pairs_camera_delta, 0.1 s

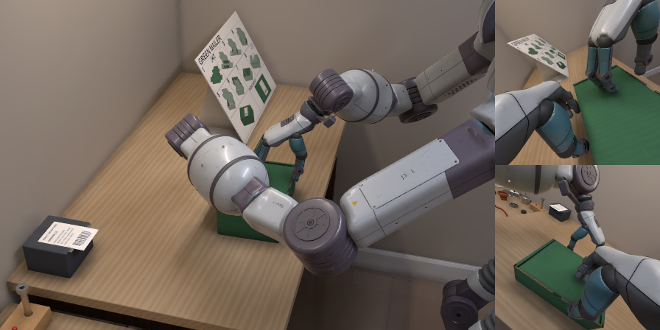R 86 23 1672, 0 89 46, -99 -5 10, 55, tips 21 23 153, 30 98 155, 6 99 154. L -66 58 1693, 13 84 53, -15 54 -82, 60, tips 22 -17 153, 31 -98 155, 6 -98 155. Base. Camera 1028, 1 -84 -54

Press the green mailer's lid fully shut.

R: position x=+3 y=+4 z=+2 rotation rx=-0.3 ry=+0.5 rz=-1.5 grip=+2 thumb thumb_x=+0 thumb_y=-4 thumb_z=+0 index index_x=+0 index_y=+0 index_z=+0 middle middle_x=+0 middle_y=-2 middle_z=+0 | L: position x=+0 y=+0 z=+0 rotation rx=-0.1 ry=+0.0 rz=+0.1 grip=-1 thumb thumb_x=+0 thumb_y=+0 thumb_z=+1 index index_x=+0 index_y=+0 index_z=+0 middle middle_x=+0 middle_y=+0 middle_z=+0 | base forward=+0 left=+0 turn_left=+0.0
